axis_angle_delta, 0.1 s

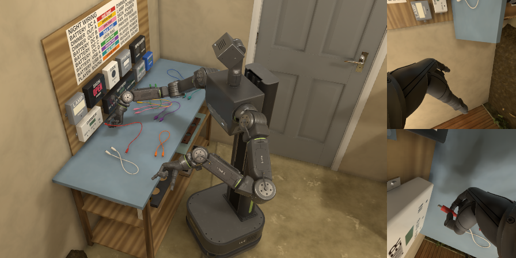R 588 -443 839, 89 42 -17, -16 -7 -99, 0, tips 15 30 90, 16 47 92, 5 38 53, -8 35 47, -18 35 43. L 520 238 1011, 71 41 -57, -50 87 0, 61, tips 13 11 103, 13 -89 104, 5 -37 62, -9 -33 56, -18 -33 51. Base. Camera 862 1162 2120, -36 -68 -64, -90 44 3

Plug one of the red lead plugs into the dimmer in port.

right position: 0.3 -0.4 0.2; rotation: 0.76 -0.65 -0.06 0.2; gripper: 0.0; thumb: 0.3 2.3 -1.6; index: 0.5 -2.2 -1.8; middle: 0.0 0.0 0.0; ring: 0.0 0.0 0.0; little: 0.0 0.0 0.0
left position: 0.0 0.0 0.0; rotation: -0.84 0.54 -0.03 0.1; thumb: 0.0 0.0 0.0; index: 0.0 0.0 0.0; middle: 0.0 0.0 0.1; ring: 0.0 0.0 0.0; little: 0.1 0.0 0.1
base: 0.0 0.0 0.0
